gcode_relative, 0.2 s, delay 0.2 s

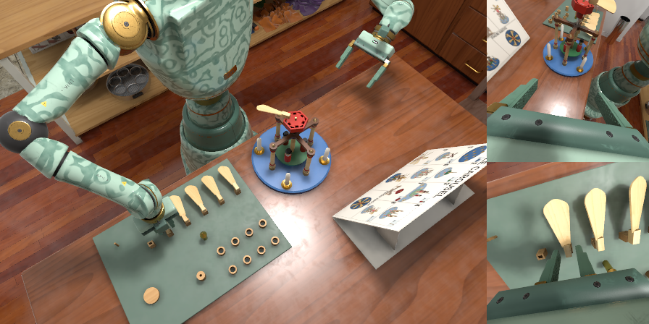R 307 -477 813, 2 -1 -100, 27 96 0, 30. L 455 255 945, -6 -77 -63, -100 9 0, 110. Base. Camera 716 -517 1765, -35 33 -88, 75 66 -5

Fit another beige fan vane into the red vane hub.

G4 P0
